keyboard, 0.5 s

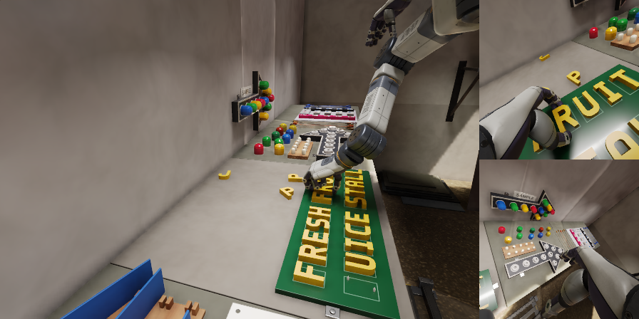R 490 -48 1014, 0 100 0, -25 0 97, 96, tips 15 -12 123, 21 106 124, 4 106 125, -13 107 122, -28 104 102. L 251 385 765, 12 96 26, 90 0 -44, 51, tips 15 -14 124, 24 -80 125, 7 -79 124, -10 -42 56, -22 -42 51. Base. Camera 413, -1 34 94, 100 3 0

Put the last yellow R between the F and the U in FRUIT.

L> r5 w1 z10 thumb -1 23 2 index 1 -15 1 middle 1 -11 0 ring 0 1 0
